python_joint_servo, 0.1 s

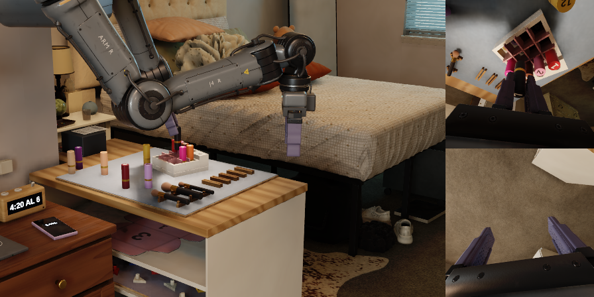R joints 24 -9 -33 83 18 -109 17, 500 7 1078, 0 0 -100, 0 100 0, 94. L joints 20 5 107 88 -28 -95 -84, 157 650 945, 34 -3 -94, 9 100 0, 21. Torso joints 731. Base. Camera 423 -1424 1460, -5 96 -27, 100 5 0
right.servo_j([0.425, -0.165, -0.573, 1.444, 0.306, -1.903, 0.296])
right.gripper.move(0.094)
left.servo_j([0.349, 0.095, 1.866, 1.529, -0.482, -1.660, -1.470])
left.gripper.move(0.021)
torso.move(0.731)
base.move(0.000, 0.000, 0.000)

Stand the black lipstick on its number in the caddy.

left.servo_j([0.315, 0.097, 1.858, 1.458, -0.476, -1.590, -1.466])
left.gripper.move(0.014)
